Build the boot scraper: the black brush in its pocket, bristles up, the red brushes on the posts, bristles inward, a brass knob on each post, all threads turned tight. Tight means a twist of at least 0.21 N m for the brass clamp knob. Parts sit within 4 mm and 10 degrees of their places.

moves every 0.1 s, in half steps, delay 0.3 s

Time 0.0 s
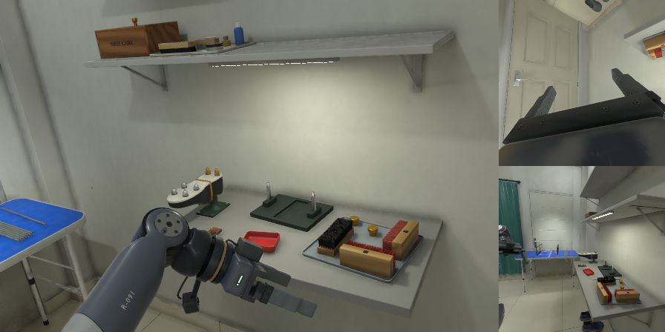C520 R509605387582556507475525594110e434583302

hold
R500496500
R500488500e500488500
R502478499e500476500
R502468499e500464500
R500458500e500458500
R501450502e501456502
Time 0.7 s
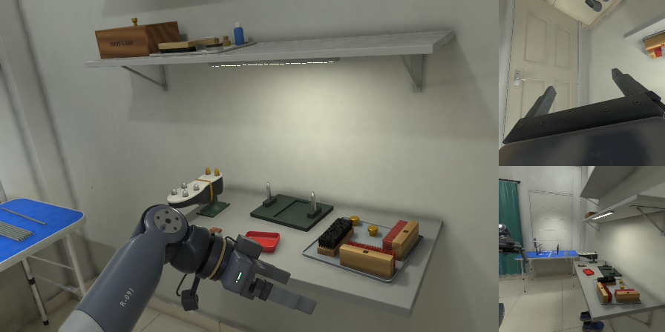C520 R509602386582556507475525594110e434581302

R503448501e501458502
R502454499e500458500
R500458500e500458500
R500460500e500460500
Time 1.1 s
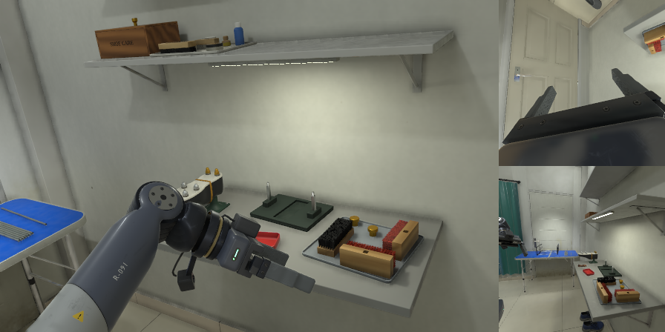C520 R509592387582556507475525594110e434571303

R501458502e500460500
R502460499e500460500
R502460499e500460500
R500462500e500460500
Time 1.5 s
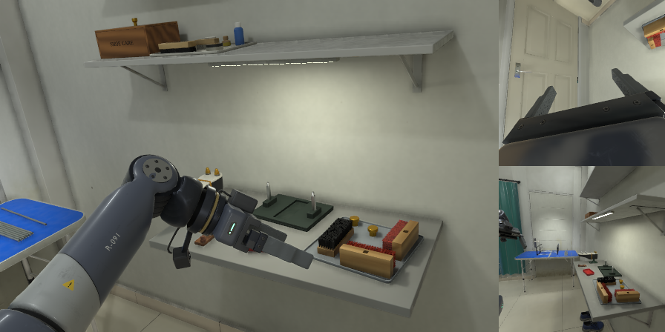C520 R509583387582556507475525594110e434562303

R501462502e500460500
R501462502e500460500
R502462499e500460500
R502460499e500458500
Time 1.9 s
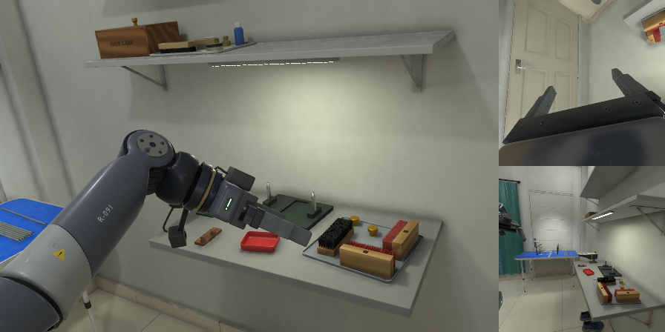C520 R509574387582556507475525594110e434553303

R502458499e500458500
R500460500e500458500
R500460500e500458500
R501466502e500460500
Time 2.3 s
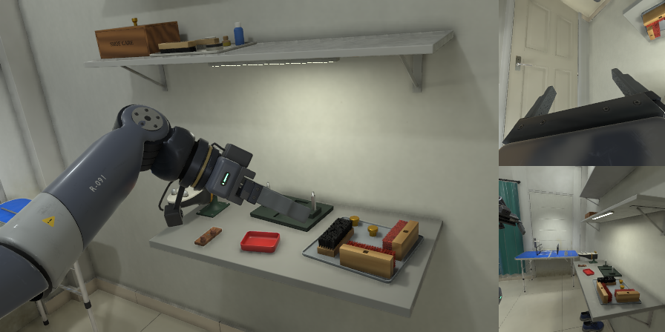C520 R509565386582556507475525594110e434545302

R503474501e499464498
R502486499e499478498
hold
hold
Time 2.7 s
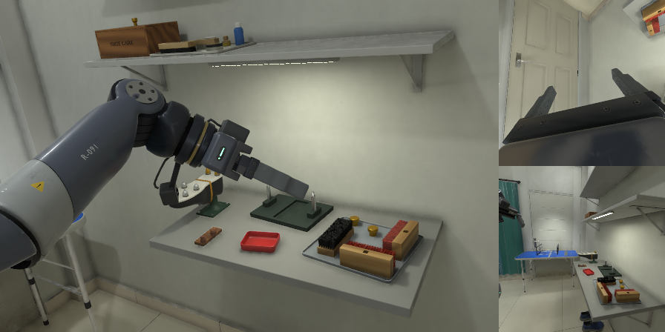C520 R509558387582556507475525594110e434536302

hold
hold
hold
B504502500
B512505500
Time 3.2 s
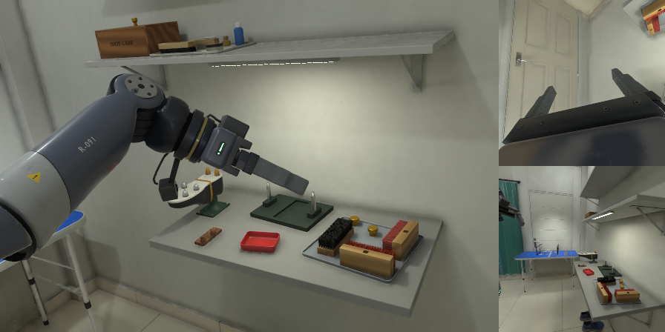C520 R509557386582556507475525594110e433535302

R500500504 B521508500
B529511500
B536514500
B543517500
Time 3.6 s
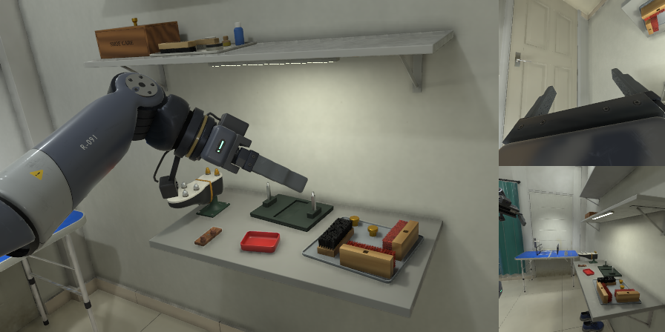C520 R509557391582556507475524594110e433535307

B549519500
B555521500
B558523500
B560524500
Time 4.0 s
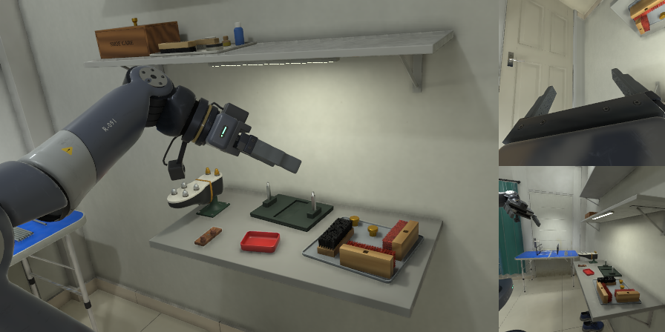C520 R509557411582556507475524594110e433535327

B563525500
B565525500
B565525500
B563525500
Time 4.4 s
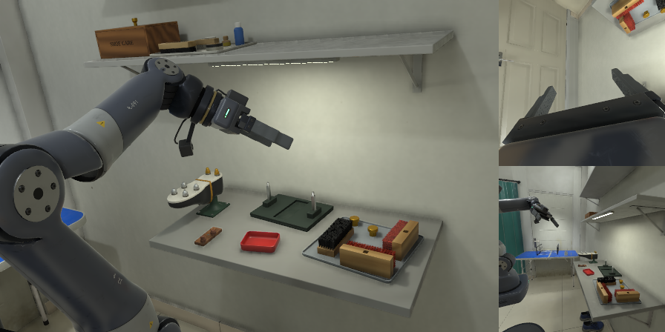C520 R508557440582556507475525594110e433535355

B560524500
B556522500
B552520500
B546518499
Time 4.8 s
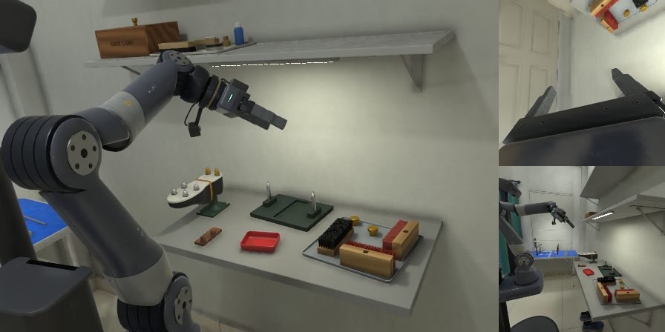C520 R508557470582556507475525594110e432535385

B541516499
B534513500
B525510501
B517507500
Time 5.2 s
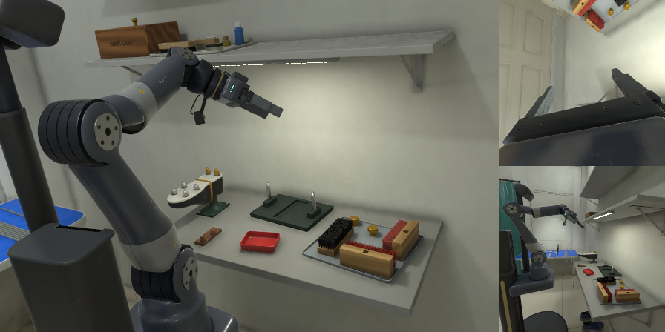C520 R508557492582556507475525594110e432535408

B508503500
hold
hold
hold
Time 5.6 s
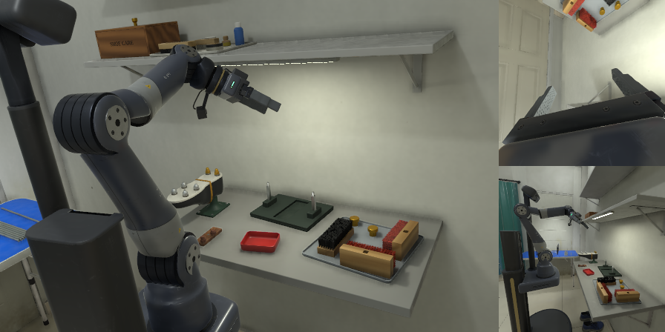C520 R507557501582556507475525594110e432535416

hold
R503502501501502502463
R505512502507510505500
R511526503516520507500
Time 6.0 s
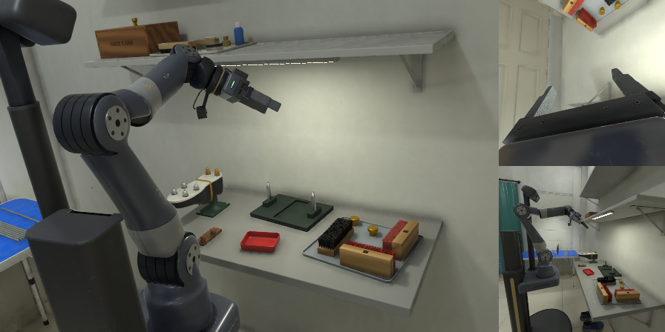C520 R507557500582556507475525594110e432535416

R518544504526534513500
R522558506535544517500
R524566510540552519500
R524566510541552521500
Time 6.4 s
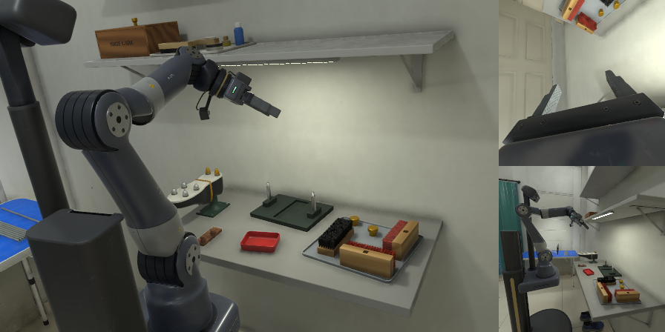C520 R510563501580561502488512599079e432533420

R525568509541552521500
R524568510541554521500
R522568511542554522500
R522566511541552521500
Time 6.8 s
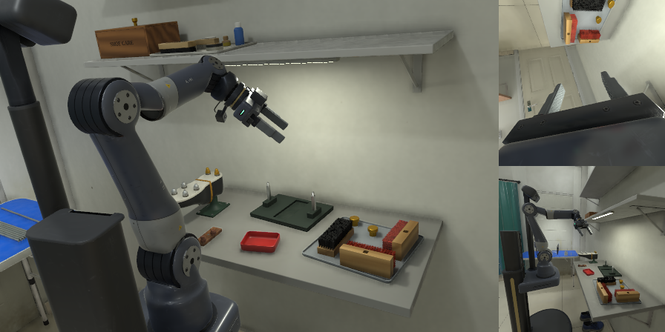C520 R515578502568573493528483594073e434530432

R523566512541552521500
R524566514539552522500
R524566514541554521500
R522566515541554521500
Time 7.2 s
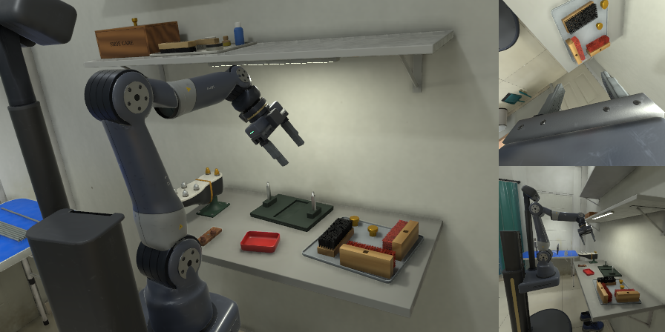C520 R520593505552585493566464566073e438529442

R522566515542552522500
R524564514541552521500
R525564516541554521500
R524564519541552521500
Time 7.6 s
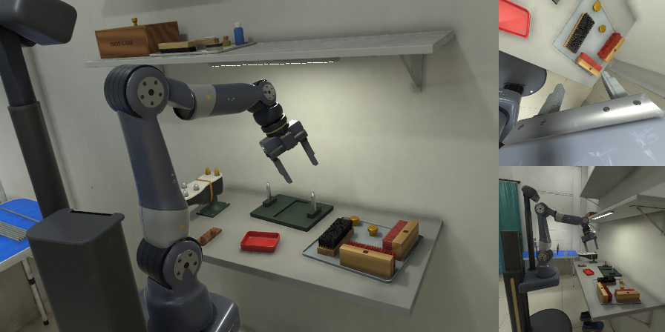C520 R525608508537593503591464521073e445529449

R524564519543552520500
R526562518541552521500
R529568518538548518500
R531570519531540515500
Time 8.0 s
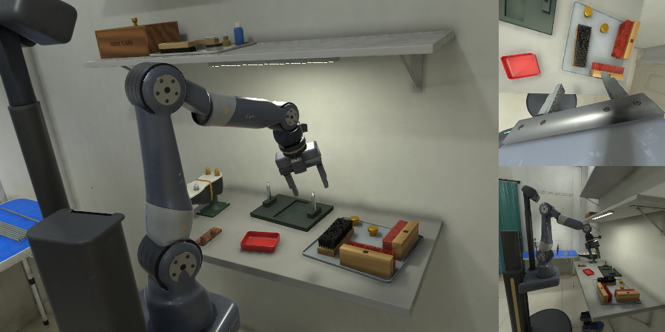C520 R530622512527594520594479473073e453530455

R524560514519524510500
R515540510508508502500
R506520506
hold
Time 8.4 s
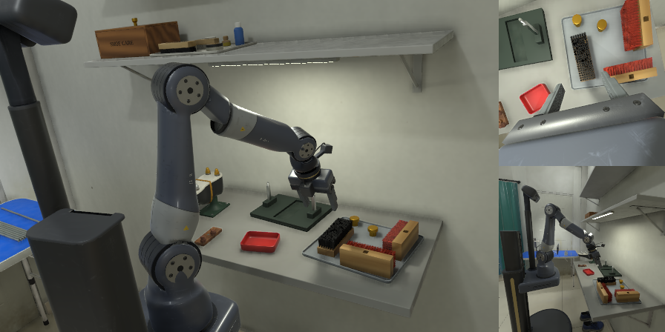C520 R537637515524591534583499444073e464532460

hold
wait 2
R507514508
R513530516
R522546522
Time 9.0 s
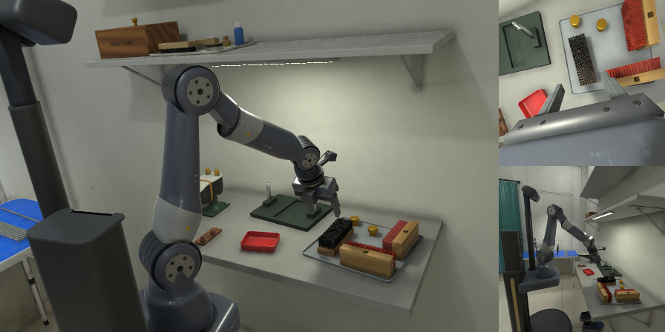C520 R537639516524591535582500443073e466533461

R526554527500502500500
R528562530
R525560529
R521558525502500499500
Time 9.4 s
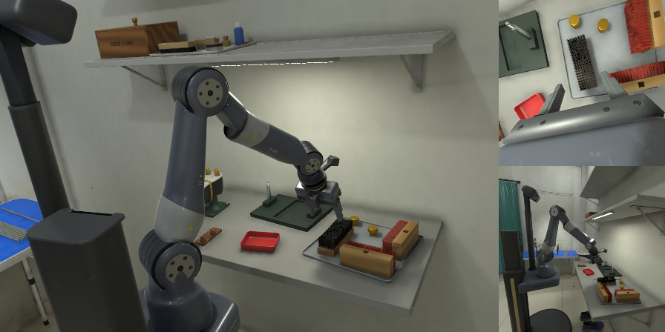C520 R541647520524591534582500443073e475537468

R517552523
R511540517
R506524510
R502512503
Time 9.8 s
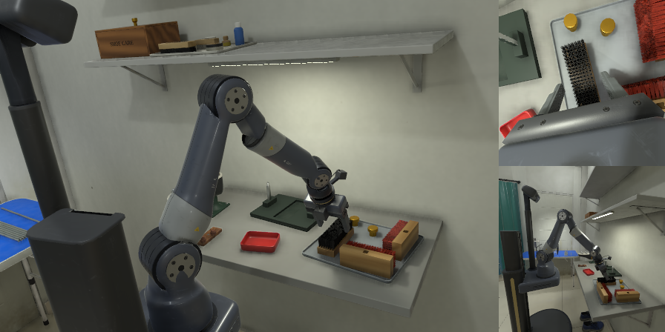C520 R546661526524591535582500443073e485544476

hold
hold
hold
hold
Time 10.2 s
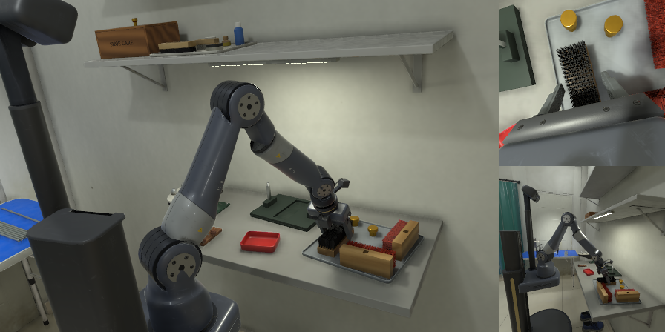C520 R547666528525591535582500443073e488547478

hold
R499498498
hold
R499498498
R499498498
hold
R499498498500500500460
R499500498500500500460
R499500498500500500460
R500500500500500500460
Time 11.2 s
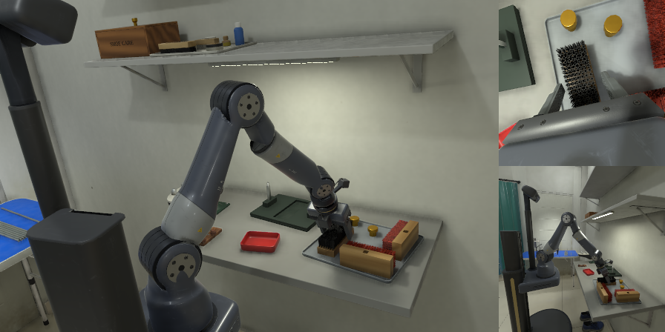C520 R547665528525590535582500443073e487546477

R500498500500500500460
R500498500500500500490
R499496498500500500490
R499478498500500500490
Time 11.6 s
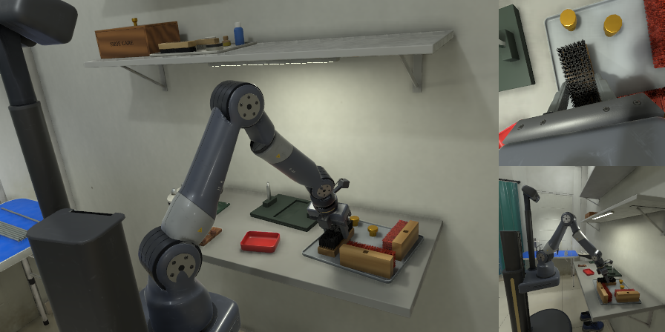C520 R547665528525591535582500443049e487546477

R498456501
R493430508
R487412521
R477410540500502500500
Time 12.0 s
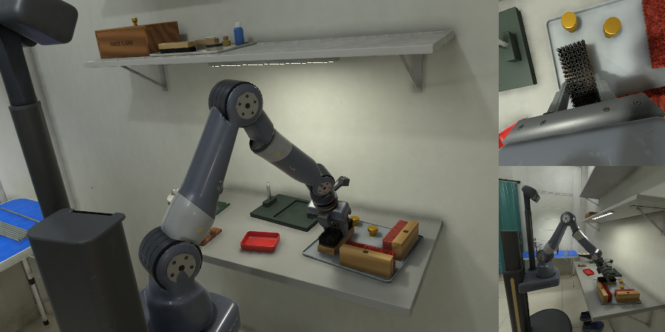C520 R547661528524591535582500443049e485544476

R467420560
R462432572500502500500
R459442578500502500500
R454452585500502500500
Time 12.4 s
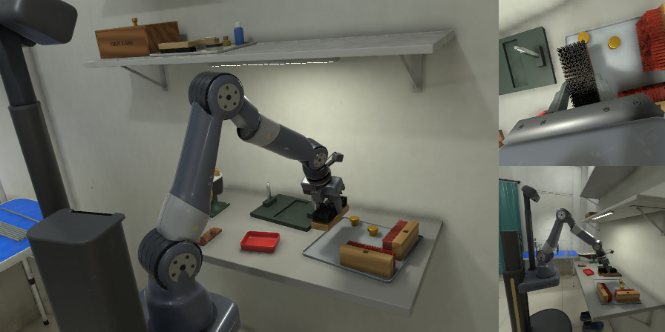C520 R543643537525591534581500442049e475539474

R453460588502502499500
R453470588503502501500
R452480591501502502500
R452502591500502500500
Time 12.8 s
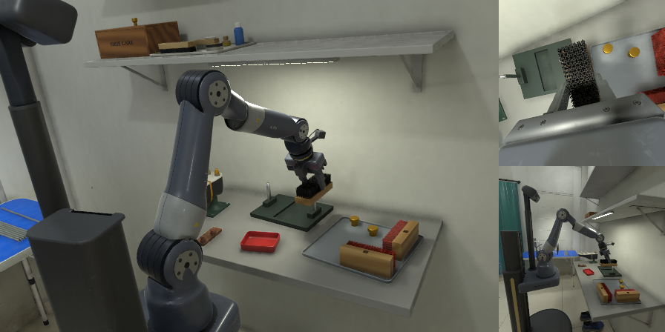C520 R533632555526591533580499441049e469538478

R455524587500504500500
R461552574
R471572555502502499500
R481586536
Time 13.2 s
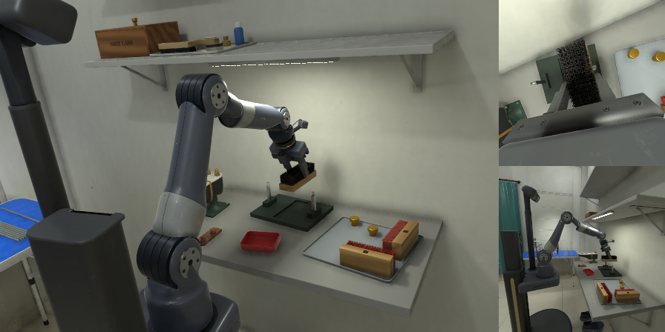C520 R523633575526591532579499439049e468543490

R489586517
R496570505
R500546500
R499520498
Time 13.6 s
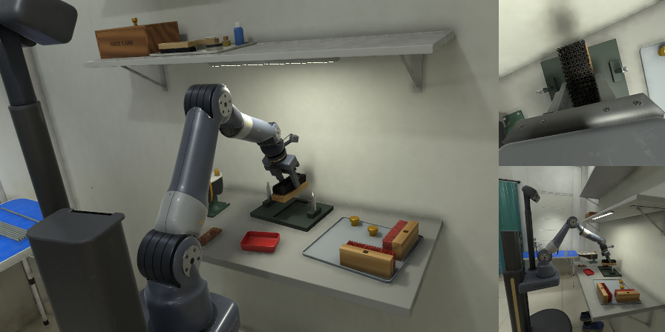C520 R518651584527591533578499438049e470551501

hold
hold
hold
R503510501500502500500
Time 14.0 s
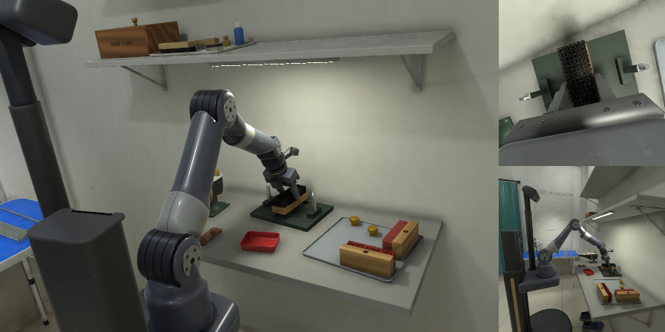C520 R518657585527591533578500438049e471554504

R503522505502502499500
R503522505
R502514503501500497500
R500510500
R499508498
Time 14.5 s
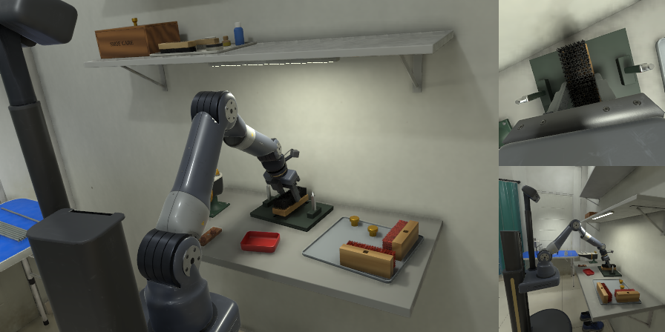C520 R518661586527590533578500437049e472556506

R499510498
R501510497
hold
R502508499
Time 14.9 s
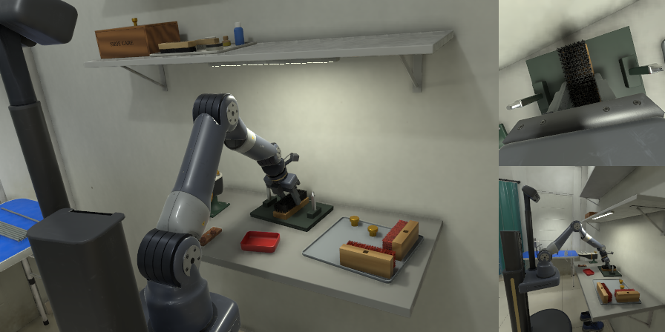C520 R519663586528590534578499437049e472557507

hold
hold
R499500498502500499526
hold
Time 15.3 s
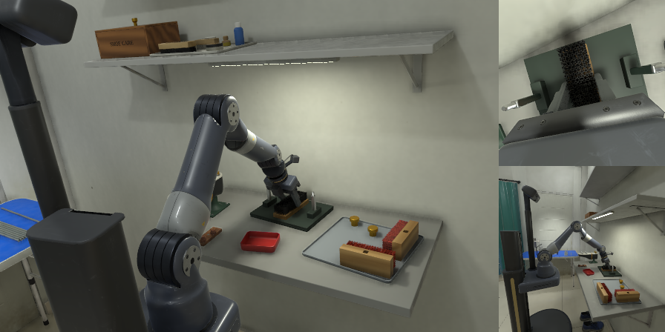C520 R519664586527590533578499437049e472558507

hold
hold
hold
hold
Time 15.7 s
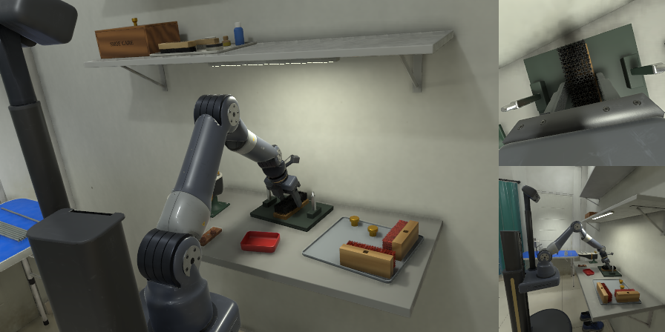C520 R519665586528590533578499437066e472558507

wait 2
R500480496
R497458490
R498434480500498500500
R503418469500492500500
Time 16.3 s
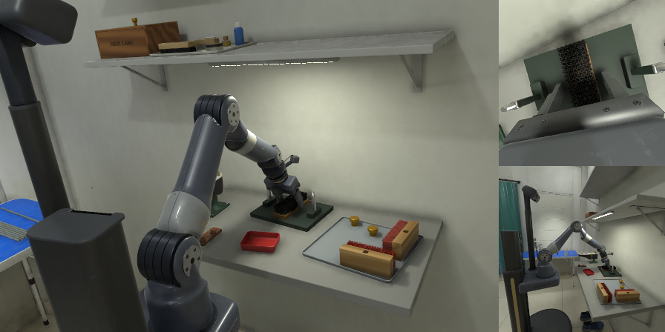C520 R519664586528590533578499437075e472557506

R515418448497478499500
R524430432495464498500
R531446421493456499500
R539462414493450499500
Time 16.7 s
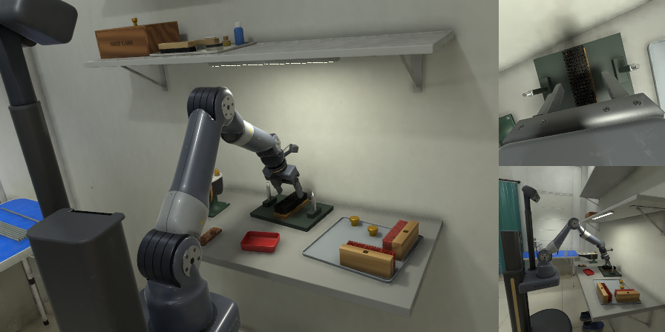C520 R519649581526590535581499441075e470548496

R543476409493448499500
R545486408493448499500
R545494408493448499500
R548502409493450499500
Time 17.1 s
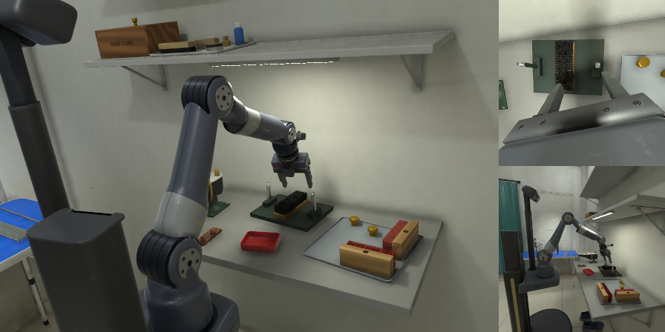C520 R527639563515592537596496472075e472541483

R550506408493448499500
R549510407493448499500
R550512406492448498500
R550512408492448498500
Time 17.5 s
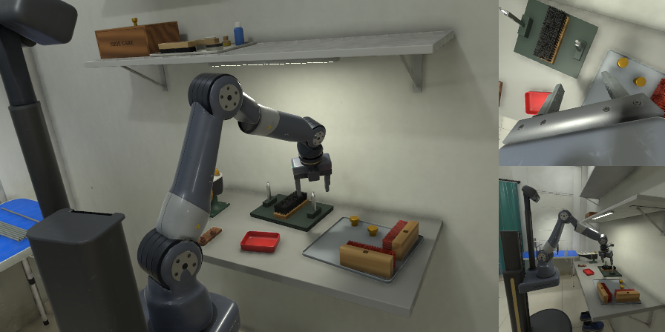C520 R537638543501593536599496510075e480541476

R550514408493450499500
R549514407495450498500
R549514407494450497500
R550516408492454498500
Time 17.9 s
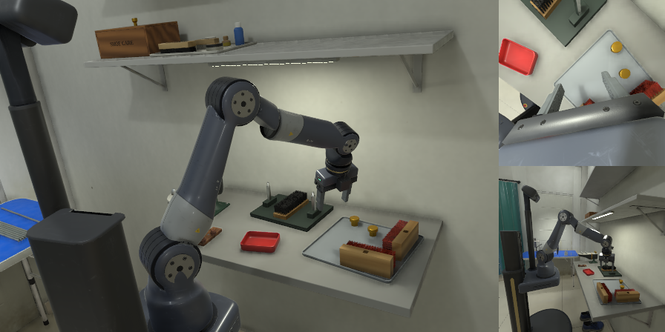C520 R548641523488595528588497548075e489545471

R548518414493464499500
R541520422496474500500
R530518442497486499500
R517516465
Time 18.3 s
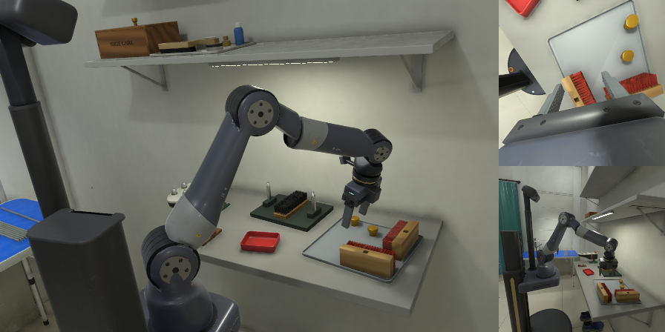C520 R559644503480596518566499575075e499551466

R509510483
hold
hold
hold
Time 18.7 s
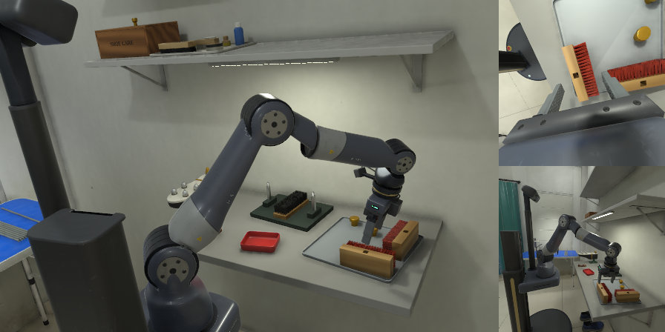C520 R565648492479597515559500581075e503554464

hold
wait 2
R497498502
hold
R497500499
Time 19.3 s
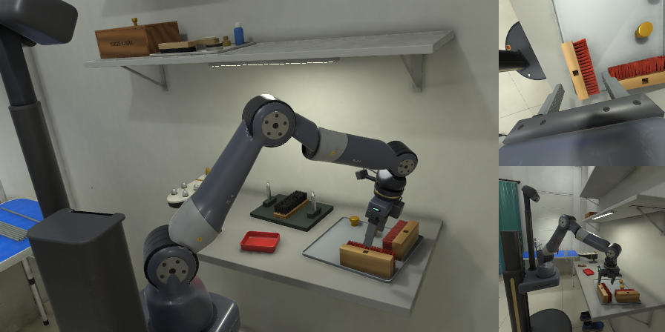C520 R565649492479597515559500581075e503554464

R499500498
R499500498
R497512502
R493526504
R490542508500498500500
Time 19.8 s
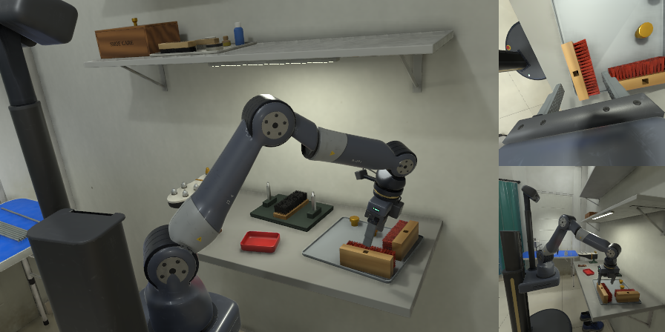C520 R565649492479597515559500581075e503554464

R489552509
R489554509
R490546506
R491532505
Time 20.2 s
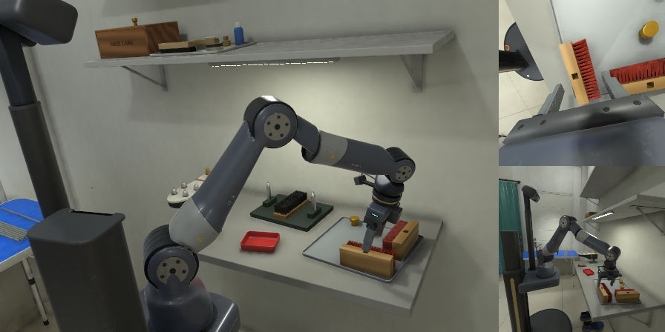C520 R563656493479597515558501581075e505556465

R493522504
R497510502
hold
hold
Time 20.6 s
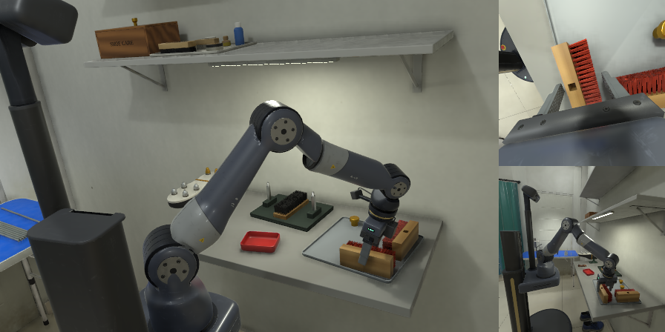C520 R561665494479597515558501581075e507559467

R499498498500500500460
R499498498500500500460
R499498498500500500460
R498498501500500500460
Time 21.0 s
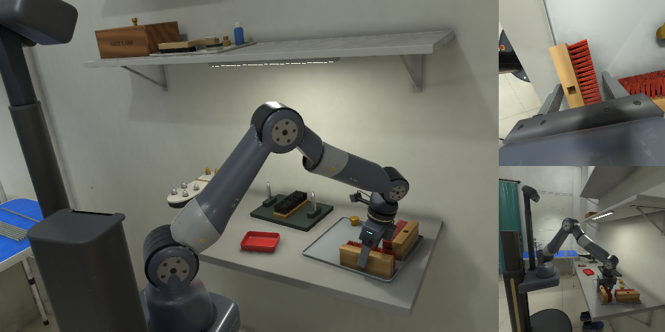C520 R561666494479597515558501581072e508559467

R498500501500500500460
R498500501500500500490
R499496498500500500490
R497480499500500500490
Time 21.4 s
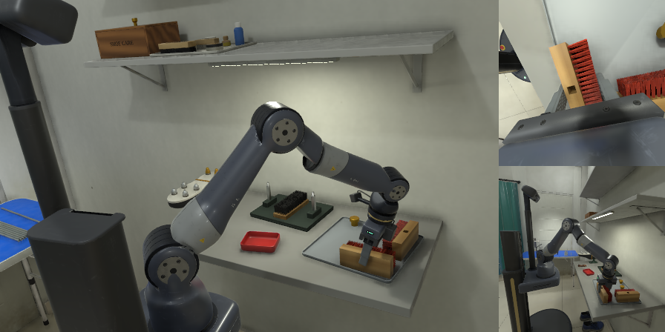C520 R561666494479597515558501581055e508559467

R497458502
R488434516500502500500
R477422533500506500500
R465426556500516500500
R458438572500528500500
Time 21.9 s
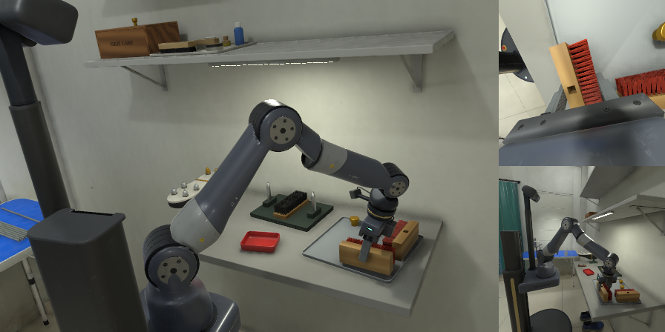C520 R561660495479597515559501581055e504555466

R452452582500538500500
R449462586502544499500
R448470588503546501500
R448474588501546502500
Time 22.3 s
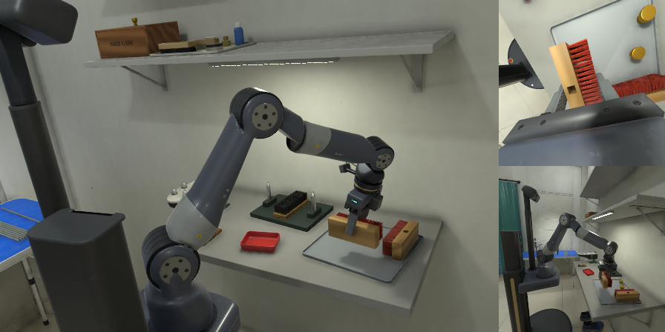C520 R554645508482597517571501571055e493547470

R448478588500546500500
R448482588500546500500
R447484589502548499500
R448486588503546501500
